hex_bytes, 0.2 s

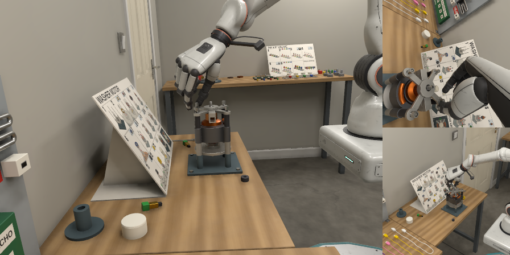R 0 171 901, -24 94 25, -72 0 -70, 14, tips 16 39 178, 22 86 178, 9 62 106, -14 57 94, -30 56 84. Base. Camera 1165, -2 27 96, 100 6 0

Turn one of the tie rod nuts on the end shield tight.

8086AB7F5800800800F5981380E802800800800800800800800800800800800800800800800
